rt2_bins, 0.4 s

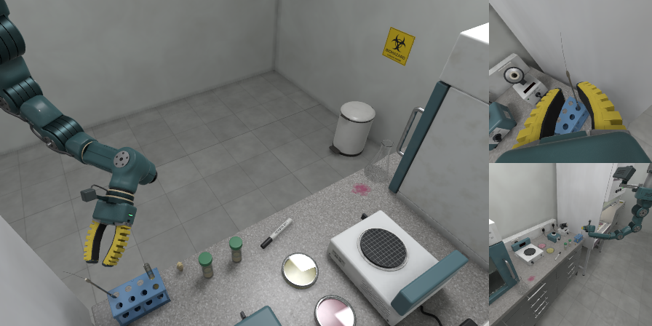R 498 -56 1099, 54 -72 -44, -82 -57 -7, 26. Base. Camera 974 -40 1739, -54 47 -70, 67 75 -2

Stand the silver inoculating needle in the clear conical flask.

0 140 113 115 90 99 127 201 128 128 128
